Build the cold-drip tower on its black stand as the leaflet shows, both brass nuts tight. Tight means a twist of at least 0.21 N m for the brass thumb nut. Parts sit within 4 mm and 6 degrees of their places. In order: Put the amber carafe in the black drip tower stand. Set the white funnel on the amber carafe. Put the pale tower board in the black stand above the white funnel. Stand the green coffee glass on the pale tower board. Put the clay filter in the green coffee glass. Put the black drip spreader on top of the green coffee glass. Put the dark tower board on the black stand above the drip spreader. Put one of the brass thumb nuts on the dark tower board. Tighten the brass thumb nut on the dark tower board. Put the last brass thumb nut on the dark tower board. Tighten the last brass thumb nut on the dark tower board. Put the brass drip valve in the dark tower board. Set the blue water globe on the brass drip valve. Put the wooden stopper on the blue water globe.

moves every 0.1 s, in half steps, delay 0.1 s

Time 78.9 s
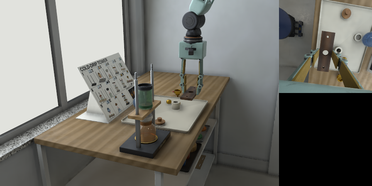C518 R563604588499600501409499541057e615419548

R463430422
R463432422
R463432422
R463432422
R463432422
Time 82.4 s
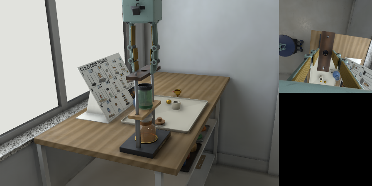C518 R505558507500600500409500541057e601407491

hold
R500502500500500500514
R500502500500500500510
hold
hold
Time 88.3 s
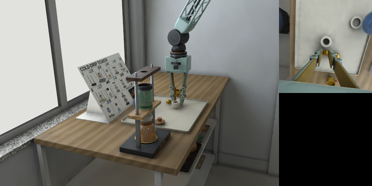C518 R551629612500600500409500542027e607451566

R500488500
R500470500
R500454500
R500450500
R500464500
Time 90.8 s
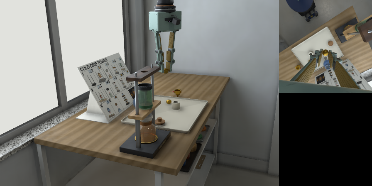C518 R528569560500600502412500452027e610408523

R464430419497460499500
R463430417497460499500
R463434415497460499500
R463440415497462499500
R465454418497466499500
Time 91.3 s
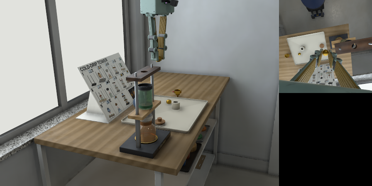C518 R519551538500600501435500424027e612400509

R469470427497470499500
R477500448497476499500
R485522469497484499500
R493524488498492501500
hold
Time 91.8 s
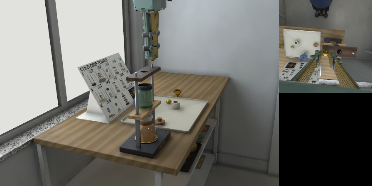C518 R513549524501600500453501412027e608400499

R502498499
hold
R500504500
R500510500
R500518500
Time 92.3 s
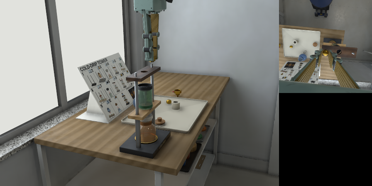C518 R513549524500600500453500412027e609400499

R500524500
R500522500
hold
R502502499
hold
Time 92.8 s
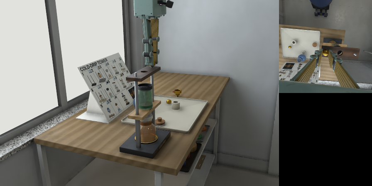C518 R513554524500600500453500412027e607402500

hold
R500502500500534500500
R500502500500568500500
R500502500500584500500
R500502500500584500500
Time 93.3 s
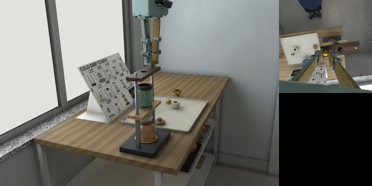C518 R513554524500600500429500430027e607402500

R500502500500584500500
R500502500500582500500
R500502500500582500500
R500502500500584500500
R500502500498584501500
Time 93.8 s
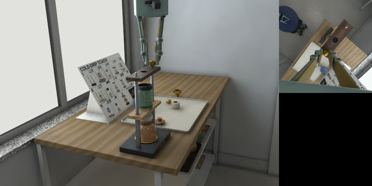C518 R513554524500600500400500498027e607402500

R500502500498584501500
R500502500500584500500
R500502500500584500500
R500502500500582500500
R500502500500584500500
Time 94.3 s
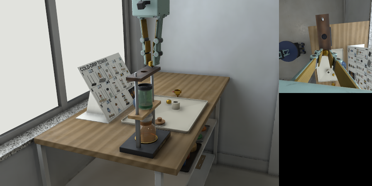C518 R513554524500600500431500572027e607402500

R500502500500584500500
R500502500500584500500
R500502500500584500500
R500502500500584500500
R500502500500582500500
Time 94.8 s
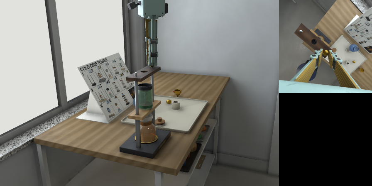C518 R513554524500600500500500600027e607402500

R500500500500582500500
R500500500500582500500
R500500500500584500500
R500500500500584500500
R500500500500582500500
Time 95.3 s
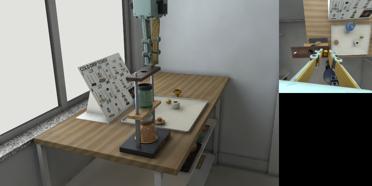C518 R513554523500600500563500578027e607402500

R498500501500582500500
R498500501500582500500
R500500500500582500500
R500500500500582500500
R500500500500582500500
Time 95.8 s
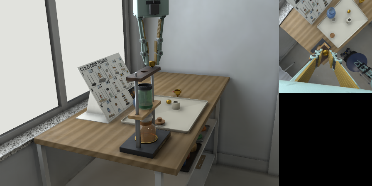C518 R513554523500600500600500506027e607402500

R499500503500582500500
R499500503500584500500
R501500502500584500500
R500500500500582500500
R500500500500572500500
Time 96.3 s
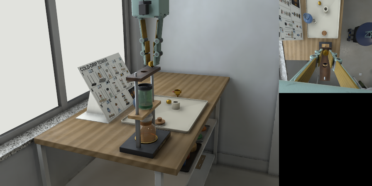C518 R513554523500600500577500436027e607402500

R501500502500544500500
hold
hold
R500500500500498500514
R500500500500498500509
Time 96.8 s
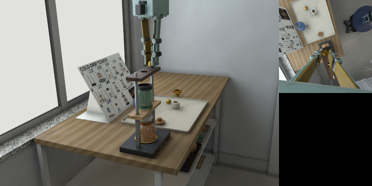C518 R513554523500600500563500422027e607402500

hold
hold
hold
hold
hold
R500500500500476500500
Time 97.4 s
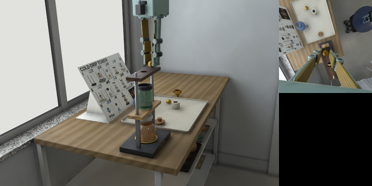C518 R513554523500600500563500423036e607402500

R501500502500444500500
R501500502500422500500
R500500500500418500500
R500500500500416500500
R500500500500416500500
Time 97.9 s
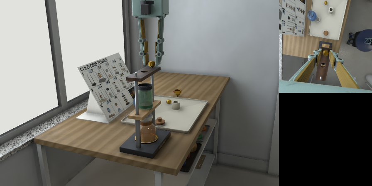C518 R513554524500600500597500476036e607402500

R500500500500418500500
R500500500500418500500
R500500500500418500500
R500500500500418500500
R500500500500418500500
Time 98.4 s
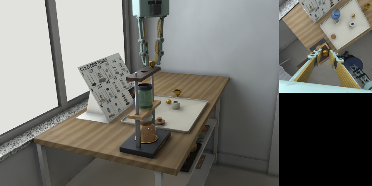C518 R513554524500600500587500549036e607402500

R500500500500416500500
R500500500500416500500
R500500500500418500500
R500500500500418500500
R500500500500418500500
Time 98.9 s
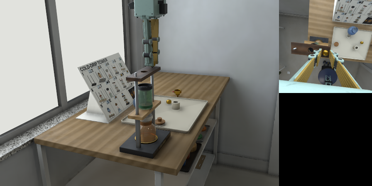C518 R513554524500600500530500596036e607402500

R500500500500418500500
R500500500500418500500
R500500500500418500500
R500500500500418500500
R500500500500416500500
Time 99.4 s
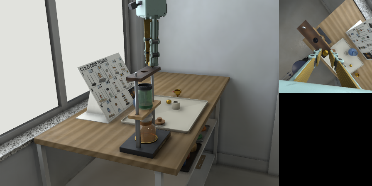C518 R513554524500600500456500590036e607402500

R500500500500416500500
R500500500500418500500
R500500500500418500500
R500500500500418500500
R500500500500418500500
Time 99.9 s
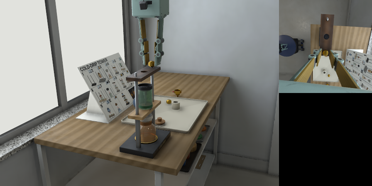C518 R513554524500600500406500535036e607402500

R500500500500418500500
R500500500500418500500
R500500500500416500500
R500500500500416500500
R500500500500418500500
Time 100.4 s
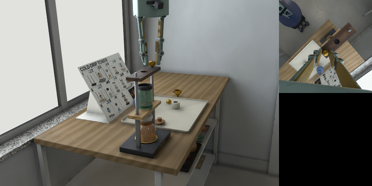C518 R513554524500600500408500461036e607402500

R500500500500418500500
R500500500500418500500
R500500500500422500500
R500500500500448500500
hold
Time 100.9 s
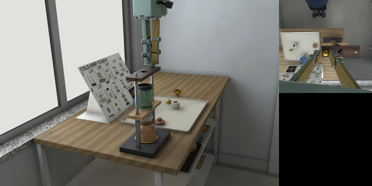C518 R513554524500600500452500412036e607402500

R500498500500498500500
hold
R500500500500500500464
hold
hold
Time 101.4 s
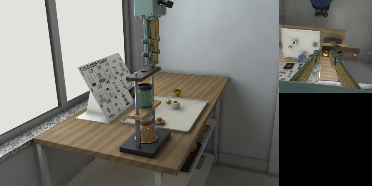C518 R513554524500600500453500412035e607402500

hold
hold
hold
R500500500500504500500
R500500500500530500500
R500500500500562500500
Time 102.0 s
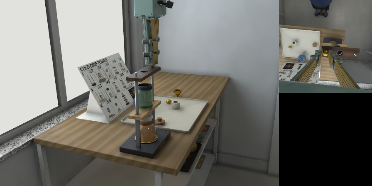C518 R513554524500600500452500412026e607402500

R500500500500580500500
R501500502500582500500
R501500502500582500500
R500500500500582500500
R500500500500582500500
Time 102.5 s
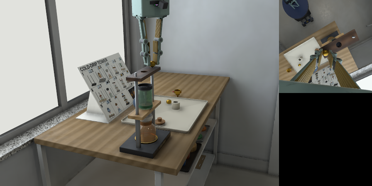C518 R513554524500600500406500467026e607402500

R500500500500584500500
R500500500500584500500
R500500500500582500500
R500500500500582500500
R500500500500582500500
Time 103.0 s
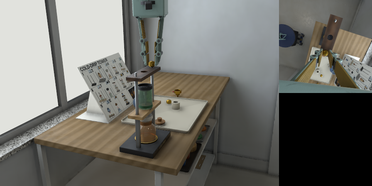C518 R513554524500600500409500541026e607402500

R500500500500582500500
R500500500500584500500
R500500500500582500500
R500500500500582500500
R500500500500582500500
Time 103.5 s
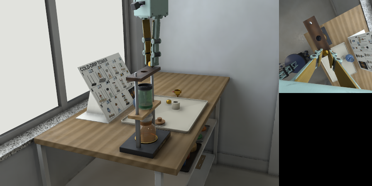C518 R513554524500600500461500592026e607402500

R500500500500584500500
R500500500500584500500
R500500500500584500500
R500500500500582500500
R500500500500582500500
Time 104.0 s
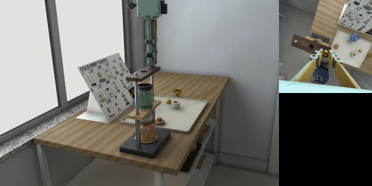C518 R513554524500600500529500596026e607402500

R500500500500582500500
R500500500500582500500
R500500500500582500500
R500500500500584500500
R500500500500584500500
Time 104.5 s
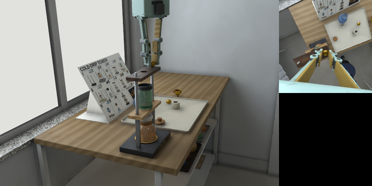C518 R513554523500600500590500544026e607402500

R500500500500582500500
R500500500500582500500
R500500500500582500500
R500500500499582498500
R500500500500584500500
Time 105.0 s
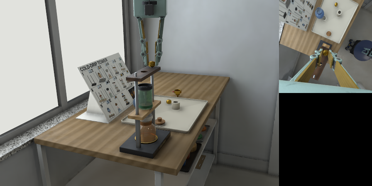C518 R513554523500600500596500470026e607402500

R500500500500584500500
R500500500500574500500
R500500500500546500500
hold
hold
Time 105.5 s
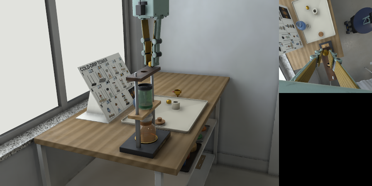C518 R513554523500600500564500423026e607402500

R500500500500500500514
R500500500500500500509
hold
hold
hold
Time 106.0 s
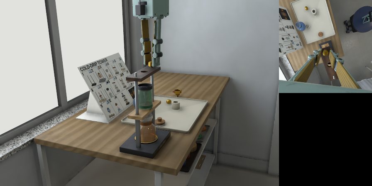C518 R513554523500600500563500422036e607402500

R500500500500478500500
R501500502500446500500
R501500502500424500500
R500498500500418500500
R500498500500416500500
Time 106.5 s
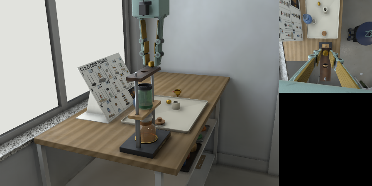C518 R513554524500600500592500460036e607402500

R500500500500418500500
R500502500500418500500
R500500500500418500500
R500500500500418500500
R500500500500418500500
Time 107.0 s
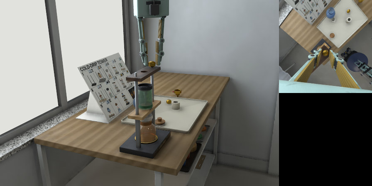C518 R513554524500600500594500534036e607402500

R498500501500416500500
R500500500500416500500
R500500500500418500500
R500500500500418500500
R500500500500418500500
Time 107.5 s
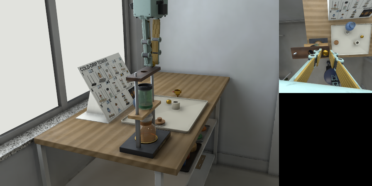C518 R513554524500600500545500589036e607402500

R500500500500418500500
R500500500500418500500
R500500500500416500500
R500500500500416500500
R500500500500418500500
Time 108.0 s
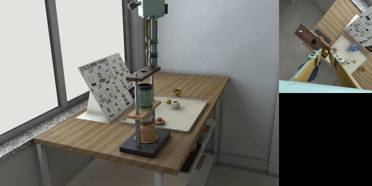C518 R513554524500600500471500596036e607402500

R500500500502418499500
R500500500500418500500
R499500498500418500500
R500500500500418500500
R500500500500418500500
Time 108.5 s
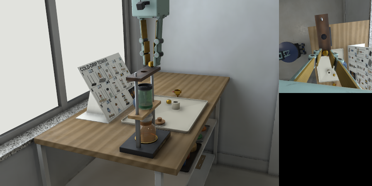C518 R513554524500600500414500550036e607402500

R500500500500418500500
R501500502500418500500
R500500500500418500500
R500500500500418500500
R500500500500416500500
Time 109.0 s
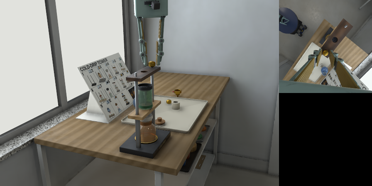C518 R513554524500600500403500478036e607402500

R500500500500416500500
R500500500500418500500
R500500500500418500500
R500500500500420500500
R500500500500444500500
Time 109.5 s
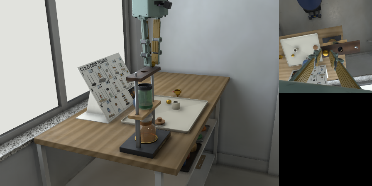C518 R513554524500600500444500417036e607402500

hold
R500500500500496500500
hold
hold
R500500500500502500464
hold
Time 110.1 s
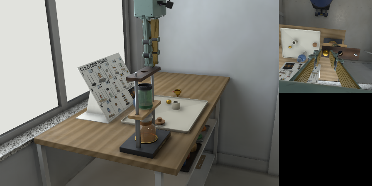C518 R513554524500600500453500412036e607402500

hold
hold
hold
hold
R500500500500502500500
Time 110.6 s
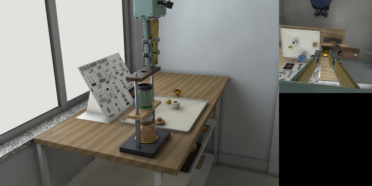C518 R513554524500600500453500412026e607402500

R500500500500526500500
R500500500500558500500
R500500500500578500500
R501500502500582500500
R501500502500582500500
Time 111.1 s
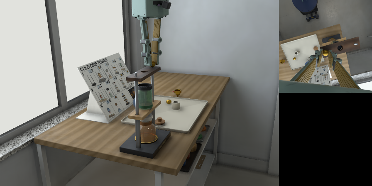C518 R513554524500600500416500445026e607402500

R500500500500584500500
R500500500500584500500
R500500500500584500500
R500500500500582500500
R500500500500582500500
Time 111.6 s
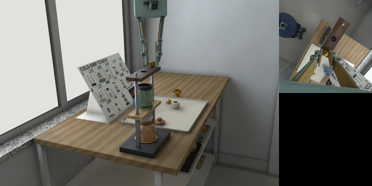C518 R513554524500600500402500518026e607402500

R500500500500582500500
R500500500500582500500
R500500500500582500500
R500500500500584500500
R500500500500582500500
